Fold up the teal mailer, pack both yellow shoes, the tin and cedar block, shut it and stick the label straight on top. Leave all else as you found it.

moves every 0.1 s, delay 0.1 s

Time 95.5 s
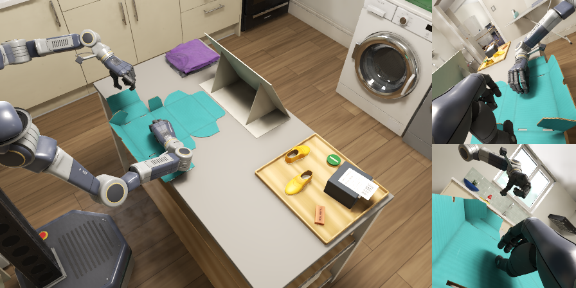C550 R437771494463570561463429560012t515534624i521562626m504562626r488562622l472564609e417732399 L409738520518596480412525540031t516484607i516422608m506456574r490460566l478461559e301705547

L493499475502476510500e503495503
L493499475502475510500e513503500
L494498477503475510500e523503500
L497498486502483506500e519501501
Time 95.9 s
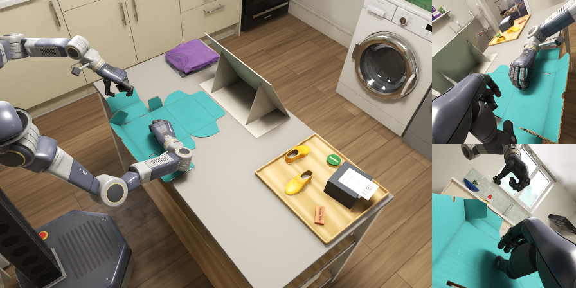C550 R436771495463570561463429560013t515534623i521562626m504562626r488562622l472564609e417732399 L405738509509599489401510506031t516484607i516422608m506456574r490460566l478461559e306704548

Rt499471503 L499499496500493502500
L500500501500498501500
hold
R495512501
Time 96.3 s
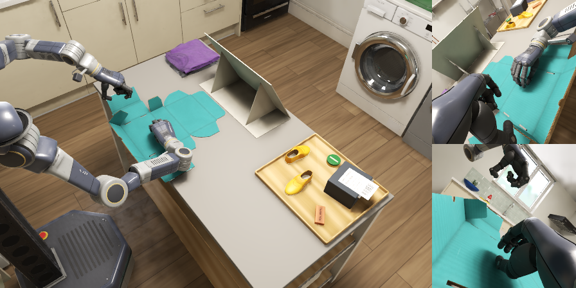C550 R436771495463570561463429560013t515534623i521562626m504562626r488562622l472564609e417732399 L405737507506599491400506495031t516484607i516422608m506456574r490460566l478461559e308704548

Rt499472503 L500501500
Lt501501503i500497505m500500503r500500501
Rt499472503 Lt502507511i500489513m499499518r500502510l501501504
Lt500516516i502479516m498480540r499492536l502502522
Rt499473503 Lt498524513i505478511m498447546r497460553l498480545
